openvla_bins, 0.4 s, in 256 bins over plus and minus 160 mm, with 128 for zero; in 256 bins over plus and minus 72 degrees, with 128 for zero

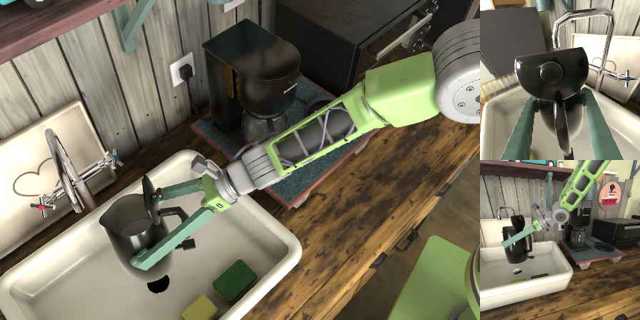R -216 154 930, -84 46 30, -21 -77 60, 119. Camera 966, -2 -61 -79

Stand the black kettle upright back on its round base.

190 104 106 128 128 128 201
